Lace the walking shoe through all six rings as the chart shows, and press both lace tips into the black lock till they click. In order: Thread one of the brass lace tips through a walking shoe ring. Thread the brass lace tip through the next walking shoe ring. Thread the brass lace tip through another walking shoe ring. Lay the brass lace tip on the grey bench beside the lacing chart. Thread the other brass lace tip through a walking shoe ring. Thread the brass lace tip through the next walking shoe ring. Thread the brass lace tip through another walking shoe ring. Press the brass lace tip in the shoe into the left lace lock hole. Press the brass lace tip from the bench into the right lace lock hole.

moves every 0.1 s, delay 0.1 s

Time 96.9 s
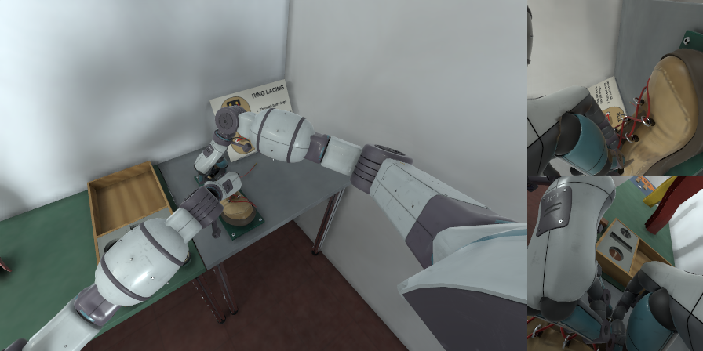C545 R460651389504599516413511452000t524549633i528567635m509554581e577596347 L464646384453558566422508438000t521454654i525432655m509446585e394631248 E477545

R499499501501500501500t500506497i501494496 L503499496m500500507
R499496502507500507500t500503499i501496498m500501498 L503499495t500505500i499494500
R500492502514499513500t500502499i501497498 L503498495
R501489501516499516500t500503499i501496498m500501500 L504498494
R501488501515499517500 L504497493500499501500
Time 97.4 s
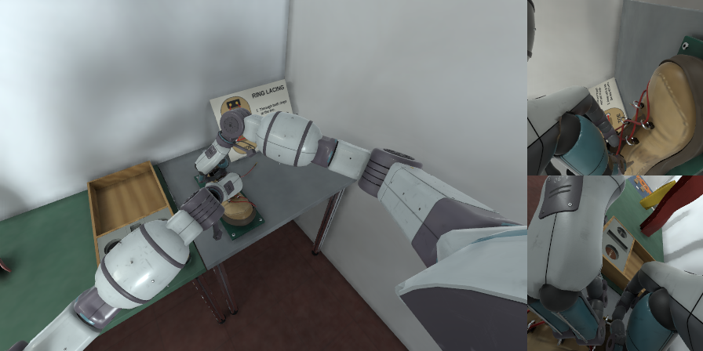C545 R459649391493596528413507452000t524548633i528566635m509555578e583597345 L466645382453559566422508438006t521461653i523423655m509446593e395632247 E477545

R501490501508498516500t501505497i501495497e527507487 L500496491501499502500
R501490502501496514500t501506497i501494496 L496495490501498502500
R495487504494491510500t501507497i501493496 L493494489501498502500
R488485504491487507500t501506497i501494496 L493492488501498503500
R477481506490485504500t501505498i501495497 L493493487501498503500
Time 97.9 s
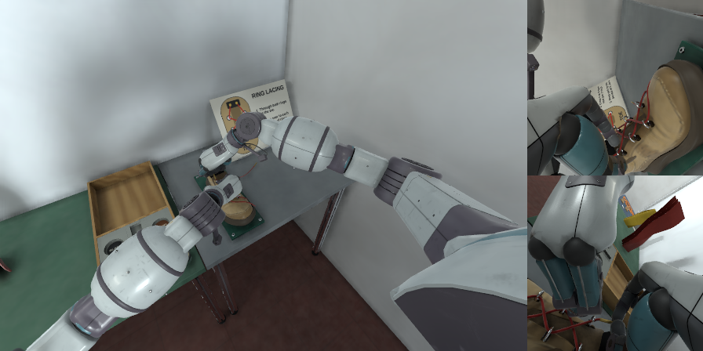C545 R457642392468590530417489445000t524549633i528566635m509556579e592601340 L464642377450556566423507436006t521461653i523423655m509446593e393633245 E477545

R469478508491485502500t501506497i501494496 L493492487501498503500
R458473510495486502500i501493496 L493492487501497503500
R451472512499488501500t501507496 L494492487501498503500
R448470513502490501500 L494493487501498503500e494498495
R447469513502490501500 L494492487501498503500
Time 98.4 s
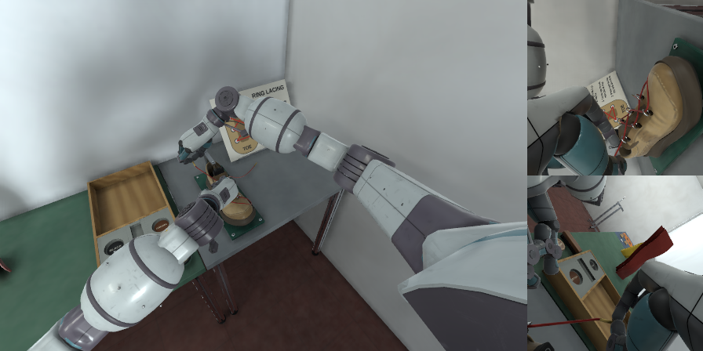C545 R437630396458590512434480428000t524548633i528566635m509556579e567597348 L461638370445552565425504434006t521461653i523423655m509446593e392633241 E477545

R447470514502490502500e434470511 L493492487501497503500
R453474511502492501500 L495493488501498503500
R484492499499500497500 L496495493
R518514485495508493500 L498499498
R540528479493513492500 L500502502
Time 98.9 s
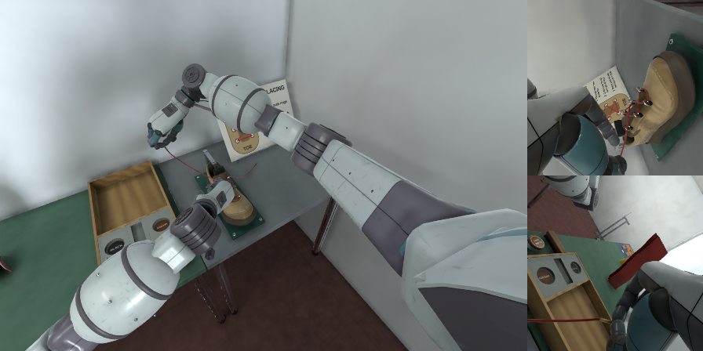C545 R419620399458591508441480422000t524548633i528566635m509556579e540585353 L458635365441548564427502431006t521461653i523423655m509446593e390633238 E477545

R542527478492514493500
R540527478492513492500e551516492 L500499503
R537529476491512492500e547513492 L497502502
R534526477492511493500e543511491
R532523479493509495500 L498501501
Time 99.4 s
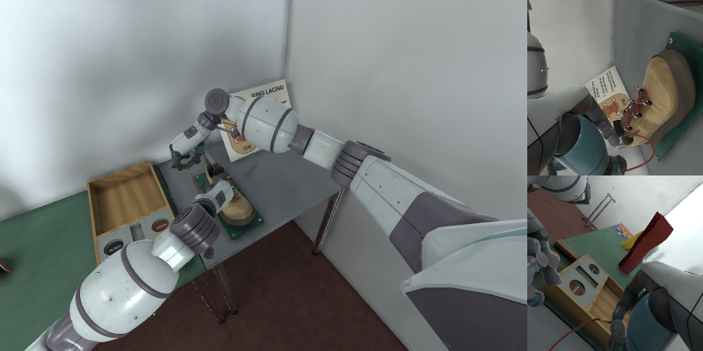C545 R439634387473596503422480441000t524548633i528566635m509556579e565595349 L457635365441548564427502431006t521461653i523423655m509446593e389632238 E477545

R528517482496505497500
R522514485498502498500
R512508491
hold
Rt501505498i501495497
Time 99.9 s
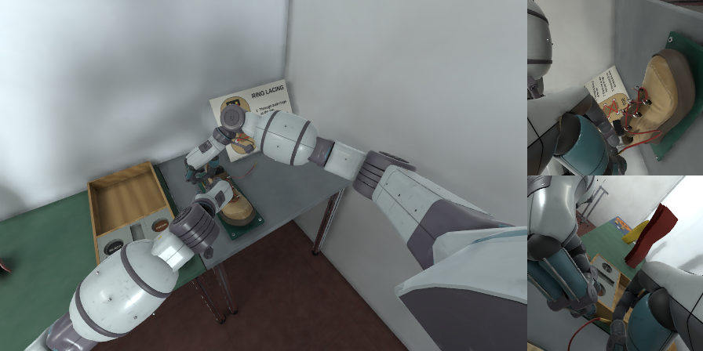C545 R450641379477597501417481447000t524548633i528566635m509556579e579599345 L457635366440548564427502431006t521461653i523423655m509446593e388632238 E477545

Rt501502499i501497498
hold
L501500500
hold
hold
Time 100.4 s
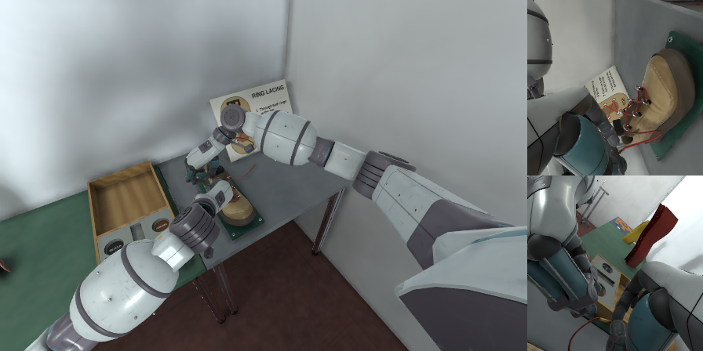C545 R450641379478597500417481447000t524548633i528566635m509556579e579599345 L457635366440548564427502431006t521461653i523423655m509446593e389632238 E477545

L498504504503503502500
L497507509506506504500
L496510510508508505500
L496509510508508505500
L496507509506507504500
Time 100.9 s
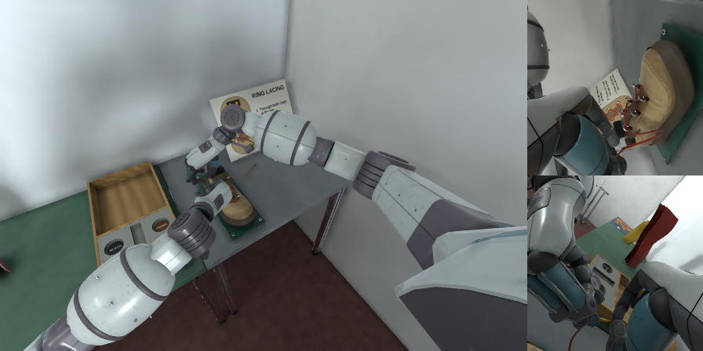C545 R450641379478597500417481447000t524548633i528566635m509556579e579599345 L456638370444539573422503438006t521461653i523423655m509446593e387632235 E477545

L496505508504505503500
L497503507
L497502507
hold
hold
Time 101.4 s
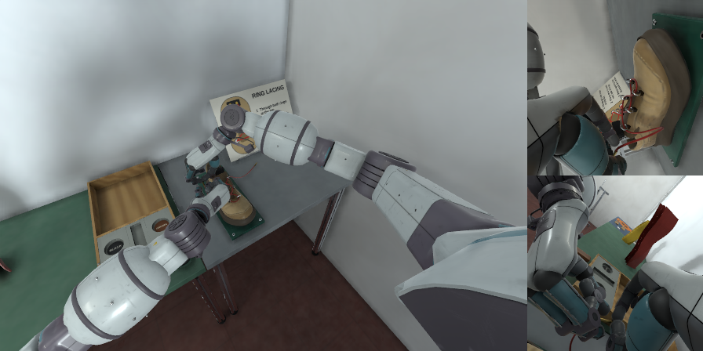C545 R450641379478597500417481447000t524548633i528566635m509556579e579599345 L454640374446534577418503442006t521461653i523423655m509446593e385631234 E477545

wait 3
L500499500t500496500i500502500
Lt500495500i500504500
Lt500495500
Lt500496500i500504500
Lt500496500i501504500
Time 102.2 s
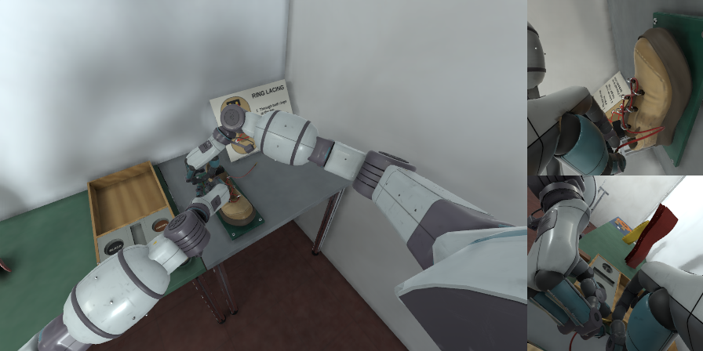C545 R450641379478597500417481447000t524548633i528566635m509556579e579599345 L454639374447534578418503442001t521457653i524426655m509446593e385630234 E477545

Lt500496500i501504500
Lt500496500i501504500
Lt500496500i500504500
Lt500501500
Lt500496499i500504499m500500499
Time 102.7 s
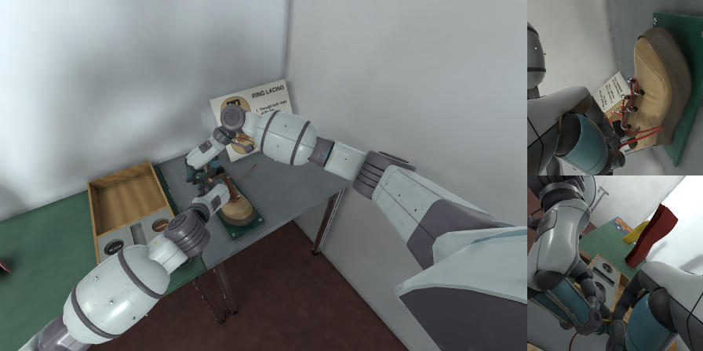C545 R450641379478597500417481447000t524548633i528566635m509556579e579599345 L454639374447534578418503442000t522453654i525430655m509446593e385630234 E477545

Lt500491497i501508497m500500496
Lt501488496i502510496m500501496
Lm500500496
Lm500500496
Lt501490497m500500496
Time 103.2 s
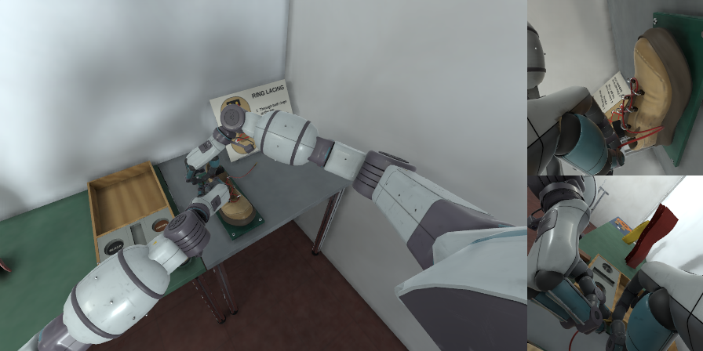C545 R450641379478597500417481447000t524548633i528566635m509556579e579599345 L454639374446534577418503442000t521452653i525432655m509446589e385630234 E477545

Lm500500496
hold
Rt500501500i500498499 L500499500i501509497m500500496
R500499500t499500500i500499500
R500498500t500499500i500501500 L500498500m500500496
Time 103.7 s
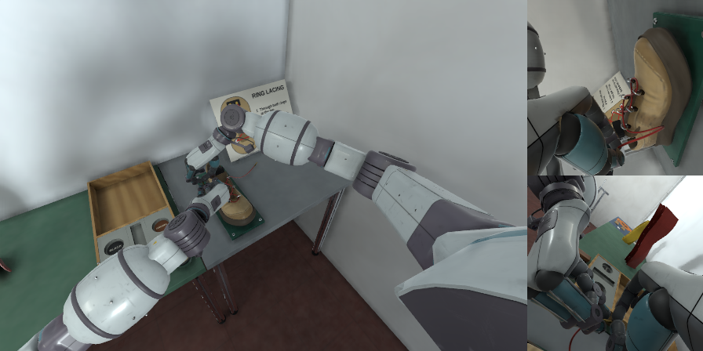C545 R450641379478597500417481447000t524548633i528566635m509556579e579599345 L454639374447534577418503442000t521452653i525432655m509446584e385630234 E477545

R500498501 L500498500
R500496502t500498500i500502500 L499498500
R499494502t500497500i499504500m500499502 L499497500m500498498
R499490504t500494500i499507500m500499505 L500495500500500499500
R499485506t500494500i499508500m500499508 L500494500500499498500
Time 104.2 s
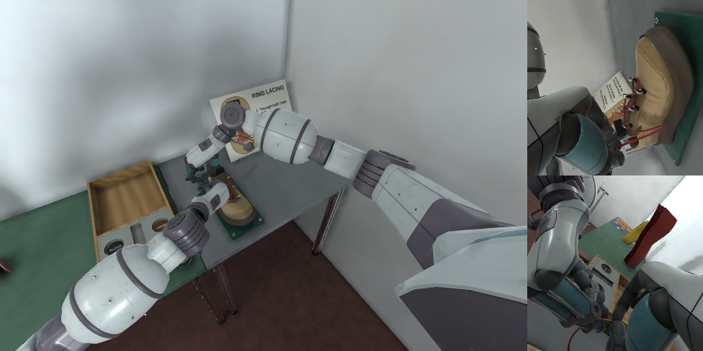C545 R450639380478597500417481447000t524546633i528569635m509556579e579599345 L454638374447534578418503442000t521451653i525432655m509445579e384630234 E477545

R502483512t500496500m500499509 L501492502498497492500
R506486520m500500507 L503489504495493484500
R510491526m500500505 L505487505492490476500
R512495528499500500500e497491505 L505487506491489471500e516507513
R513499528498500500500m500500502e497492504 L503488507490488470500
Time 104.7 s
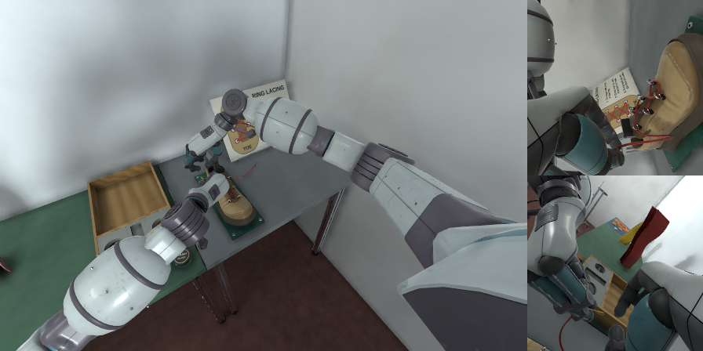C545 R452632388478597500417481447005t524540633i527576635m509554591e578595348 L455634375449550570426516435000t521451653i525432655m509444578e388632237 E477545

R515502527497500501500e497495503 L500489508490487469500
R516505525497501501500 L499491507490487468500
R518507523496501500500 L499493507490487468500
R519507523496500500500 L498493507490486469500
R519508523496500500500 L497494507490486469500
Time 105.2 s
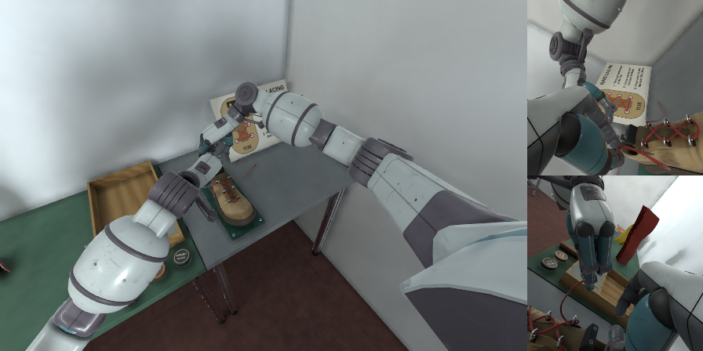C545 R460634401476597495417477449005t524540633i527577635m509554593e576593349 L457630377475584549459537417000t521451653i525432655m509444578e397636242 E477545

R518509523496501500500 L497495507490487468500
R518507523496501501500 L496495507490487468500
R518507523496500501500 L496495507490487469500
R518508523496500500500 L496497506490487469500
R517507521496501500500 L498499508491487470500e522508503
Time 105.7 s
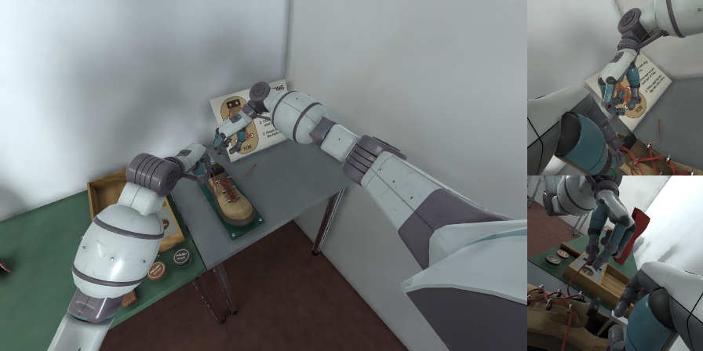C545 R470638413474596487418471451005t524540633i527577635m509554593e571592350 L457628380519593531501531405000t521451653i525432655m509444578e409642245 E477545

R515506518497501500500 L497500511491487471500e507501504
R510504512498500500500 L497501516492488474500e503498507
R506503507 L497504520492490476500e500496509
R503502504 L499506523493491478500e495493510
R501500502500500499500 L498507524495492482500e491491510
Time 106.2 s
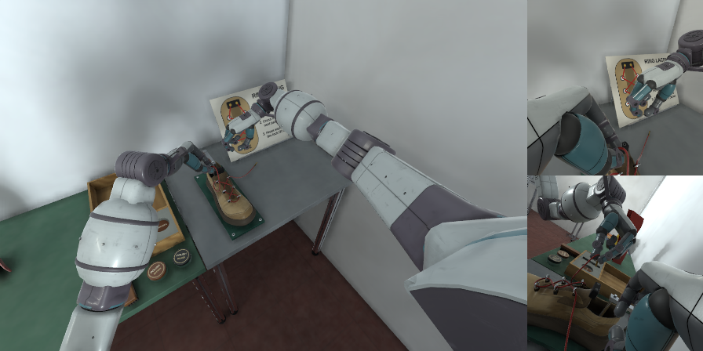C545 R477641421473595482418468453005t524540633i527577635m509554593e565589352 L457628387558578524531506405000t521451653i525432655m509444578e415643248 E477545

L498510519496494487500e494494507
L497512512498496493500e499499502
L498511506500498497500
hold
hold
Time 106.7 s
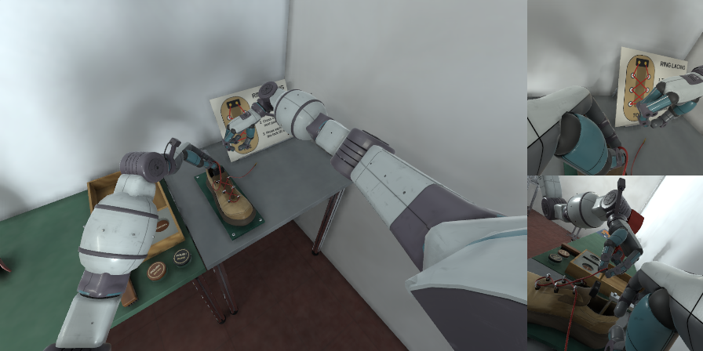C545 R477641421474595482417468453005t524540633i527577635m509554593e565589352 L457632395571565525540492408000t521451653i525432655m509444578e412641251 E477545

hold
hold
L501502501499500501500
L501503502497500502500
L501504501
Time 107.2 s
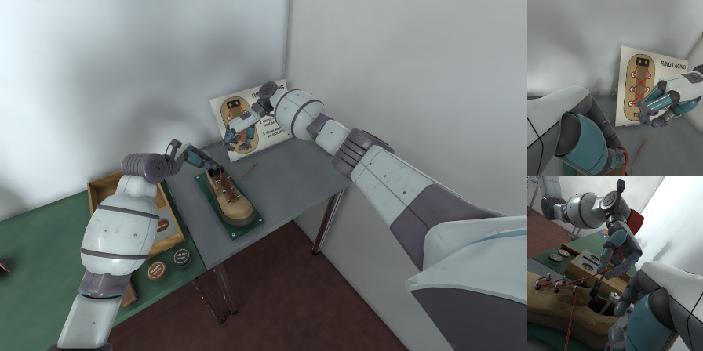C545 R477641421474595482417468453005t524540633i527577635m509554593e565589352 L457633395571566525540492409000t521451653i525432655m509444578e413641251 E477545

L500504500
L499505499
R500500500 L499504500
L499503500
hold
